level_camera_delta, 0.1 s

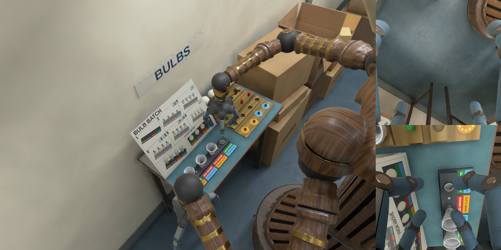R 47 1084 852, -2 100 -1, 0 -1 -100, 72, tips 0 -46 179, 46 0 178, 0 46 179, -46 0 178. L -75 957 315, 0 100 0, 67 0 75, 195, tips 0 110 179, 110 0 179, 0 -110 179, -110 0 179. Base. Camera 1219, -9 78 62, 99 11 0

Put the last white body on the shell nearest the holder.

R523500547500507499499t500500500i501500500m500500500r500500500 L500500500500500500500 B500500500
